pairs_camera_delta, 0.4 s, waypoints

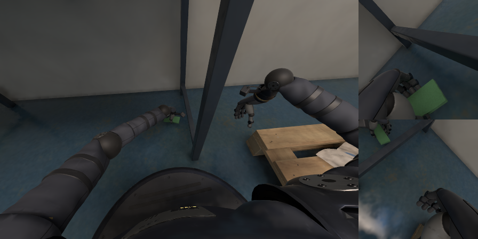R 301 4 564, 8 89 45, -18 -43 88, 72, tips 15 3 125, 21 90 125, 4 90 125, -13 91 122, -28 93 108. L -47 -6 850, 0 60 80, -20 78 -59, 49, tips 15 -15 124, 21 -79 125, 4 -79 125, -12 -79 121, -28 -77 109. Base. Head -12 52. Camera 720, 0 -62 -78

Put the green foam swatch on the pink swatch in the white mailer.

R: position x=+0 y=+0 z=+0 grip=+1 thumb thumb_x=+0 thumb_y=+0 thumb_z=+0 index index_x=+0 index_y=+0 index_z=+0 middle middle_x=+0 middle_y=+0 middle_z=+0 ring ring_x=+0 ring_y=+0 ring_z=+0 little little_x=+0 little_y=+0 little_z=+0 | L: position x=+0 y=-1 z=-2 rotation rx=-0.1 ry=+0.0 rz=+0.0 grip=-17 thumb thumb_x=-1 thumb_y=-4 thumb_z=+0 index index_x=+0 index_y=+2 index_z=+0 middle middle_x=+0 middle_y=+2 middle_z=+0 ring ring_x=+0 ring_y=+2 ring_z=+0 little little_x=+0 little_y=+1 little_z=+0 | base forward=+0 left=+0 turn_left=+0.0
